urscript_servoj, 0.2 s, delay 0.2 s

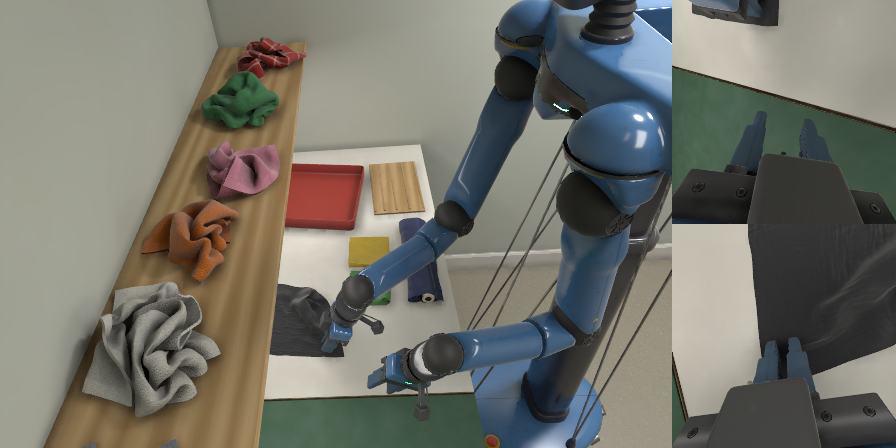R joints -39 24 68 -15 -74 41, 556 97 778, 39 0 -92, -1 -100 0, 12. L joints 20 -17 125 22 -82 -111, 427 252 847, 52 -21 -83, -85 0 -53, 39. Torso joints 661. Base. Camera 444 809 1855, 6 -73 -68, -100 -1 -8
servoj([-0.6777, 0.4215, 1.1837, -0.2579, -1.3003, 0.7133]) # right
rq_move(222) # right
servoj([0.3419, -0.2881, 2.1806, 0.3825, -1.4347, -1.9370]) # left
rq_move(149) # left
set_torso([0.661])
set_base([0.000, 0.000, 0.0000])

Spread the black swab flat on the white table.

servoj([-0.6799, 0.4216, 1.1872, -0.2524, -1.3100, 0.7136]) # right
rq_move(221) # right
set_base([0.000, 0.000, -0.0001])
